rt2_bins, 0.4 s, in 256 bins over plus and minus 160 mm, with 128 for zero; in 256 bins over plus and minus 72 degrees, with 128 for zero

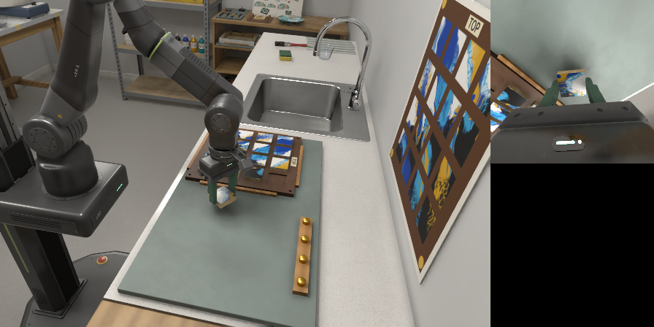R 527 -49 61, -1 0 -100, -62 -79 0, 51. Base. Camera 676 -714 642, -11 81 -58, 98 17 5

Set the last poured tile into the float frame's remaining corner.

0 154 154 145 128 128 183 163 128 128 128
